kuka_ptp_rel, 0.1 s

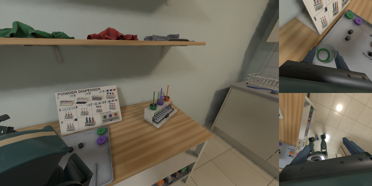R joints 155 38 -125 82 -45 108 -144, 404 -255 497, 0 0 -100, 0 -100 0, 110. L joints 97 133 -109 59 -45 75 -94, 50 729 109, 64 -11 -76, -17 -99 0, 57. Torso joints 417. Base. Head 34 27. Camera 105 52 555, 74 50 -45, 56 -83 0

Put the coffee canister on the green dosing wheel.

L: PTP_REL {A1 -0.61, A2 0.17, A3 0.41, A4 1.89, A5 -0.03, A6 -1.17, A7 1.48}
L: GRIP(52.3)
